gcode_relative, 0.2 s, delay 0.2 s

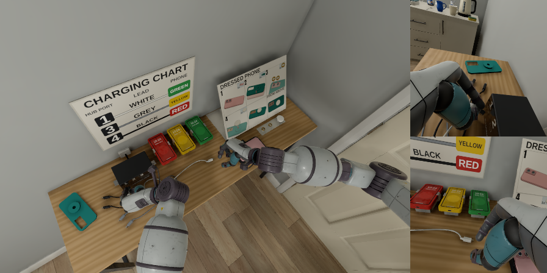R 705 -109 69, 13 35 -93, 95 -30 2, 9, tips 21 37 153, 23 79 155, 9 54 93. L 817 284 49, 68 3 -73, 16 -98 12, 0, tips 9 -55 148, 27 -65 154, 9 -56 79. Base. Camera 481 244 926, 36 -36 -86, -58 -81 9

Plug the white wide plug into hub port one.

T1 G91 G1 X0.0 Y0.0 Z0.0 A0.0 B0.0 C0.0 S8.8
T2 G91 G1 X-12.9 Y-3.0 Z3.2
